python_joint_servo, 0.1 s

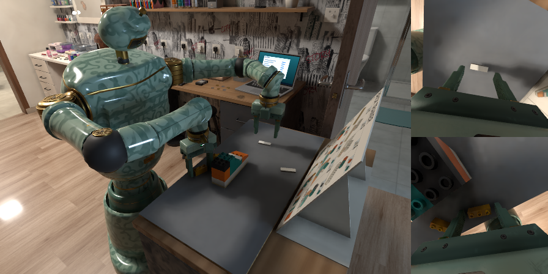R joints 107 16 -95 108 -121 103 79, 434 -10 27, -1 -1 -100, -32 -95 1, 66. L joints 102 50 -82 99 130 -119 6, 541 270 61, -1 0 -100, 99 13 0, 66. Torso joints 208. Base. Camera 856 -522 544, -52 68 -51, 81 59 -5
right.servo_j([1.870, 0.272, -1.653, 1.883, -2.106, 1.806, 1.373])
right.gripper.move(0.066)
left.servo_j([1.772, 0.881, -1.427, 1.726, 2.262, -2.076, 0.103])
left.gripper.move(0.066)
torso.move(0.208)
base.move(0.000, 0.000, 0.000)

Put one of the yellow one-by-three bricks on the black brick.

right.gripper.move(0.027)
